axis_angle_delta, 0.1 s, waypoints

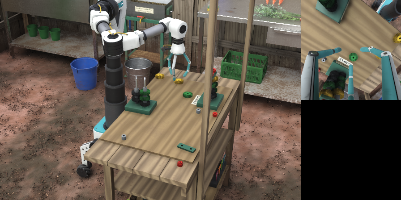R 532 -228 163, 0 0 -100, -4 100 0, 73, tips 0 -43 199, 38 22 200, -37 21 200. Base. Camera 1268 -2302 1290, -34 79 -51, 92 40 0

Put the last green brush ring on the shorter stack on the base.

position: 3.0 3.0 -6.4; rotation: -0.45 -0.88 0.14 0.1; gripper: 7.4; thumb: 0.0 -0.1 0.0; index: 0.0 0.0 0.0; middle: -0.1 0.1 0.0
base: 0.0 0.0 0.0
